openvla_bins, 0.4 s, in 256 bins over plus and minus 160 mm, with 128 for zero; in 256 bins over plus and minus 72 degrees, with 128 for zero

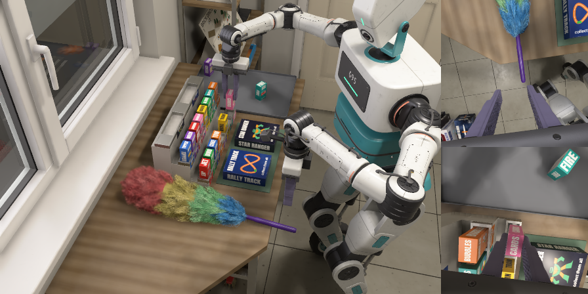R 39 -198 1904, 1 74 68, 96 18 -21, 27. L 198 134 1421, 0 74 68, 25 -65 71, 50. Base. Camera 1255, -1 -74 -67

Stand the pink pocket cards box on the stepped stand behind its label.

126 140 136 129 127 127 49 128 128 128 128 128 128 100 128 128 128
